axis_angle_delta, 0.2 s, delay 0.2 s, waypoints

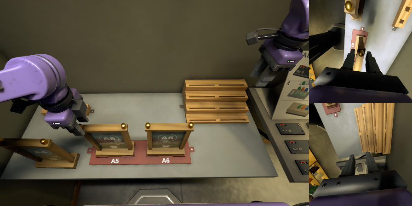R 468 -347 302, 0 0 -100, 100 -1 0, 34. L 338 221 239, 0 0 -100, 100 0 0, 34. Head -1 54. Camera 123 -1 655, 58 -1 -81, -2 -100 0

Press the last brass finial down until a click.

right position: 0.0 0.1 0.0; rotation: 0.68 -0.67 0.28 0.4
left position: 2.1 3.3 3.1; rotation: 0.95 0.16 0.28 0.3; gripper: 3.7
head: 0.2 0.0
